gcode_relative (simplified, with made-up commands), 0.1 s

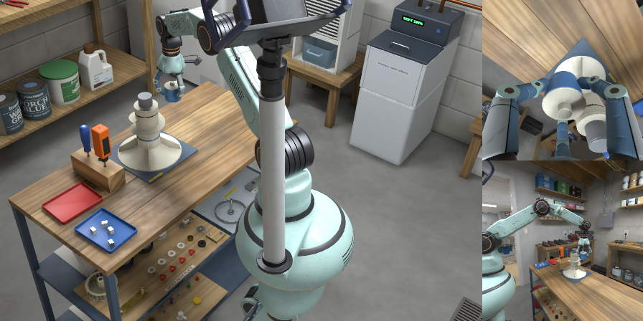R 522 -363 999, 0 1 -100, 0 100 1, 50, tips 0 -32 146, 30 17 146, -29 17 146. Base. Camera -331 1098 2045, 29 -72 -63, -92 -40 3

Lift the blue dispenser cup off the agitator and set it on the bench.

G91 G1 X-5.1 Y-13.5 Z-22.5 A0.0 B0.0 C0.0 S35.2
